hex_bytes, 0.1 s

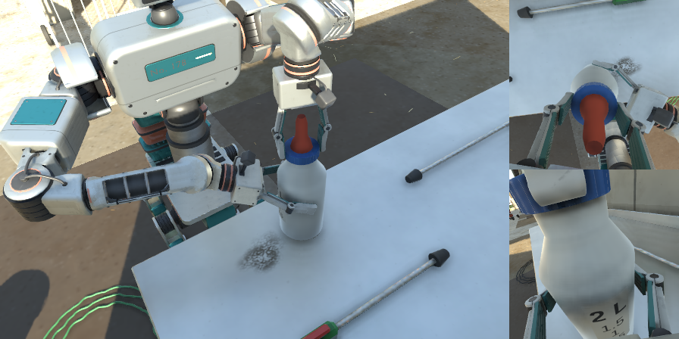R 71 649 603, 94 34 6, 6 1 -100, 109. L 59 513 604, 1 100 0, -98 1 -18, 75. Camera 1598, -5 69 72, 100 8 0

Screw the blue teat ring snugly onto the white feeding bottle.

8008008008008008004918008008008008008008B1
